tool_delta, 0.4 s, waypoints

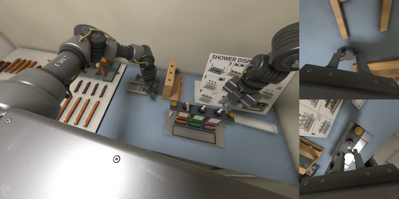R 335 458 258, 1 100 1, 54 0 -84, 25. L 24 658 440, 16 98 -13, 64 0 77, 43. Base. Camera 677, 0 85 53, 100 0 0

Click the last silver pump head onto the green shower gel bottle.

R501500500500499501476 L500499500501500501457 B500500500
